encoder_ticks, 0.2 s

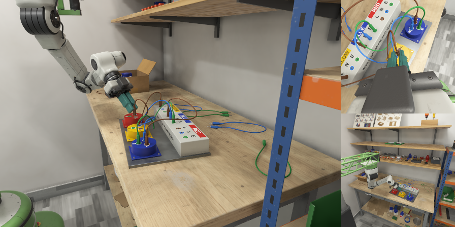R joints -70 39 105 140 -36 -76 -11, 631 -215 118, 42 -56 -72, -80 -60 1, 11. Torso joints 542. Base. Camera 549 -1050 387, 25 91 -33, 96 -27 -1
1255,2496,3239,3641,1633,1186,1922,11,542,0,0,2048

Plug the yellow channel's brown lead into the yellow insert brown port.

1245,2473,3292,3615,1707,1237,1907,0,542,0,0,2048
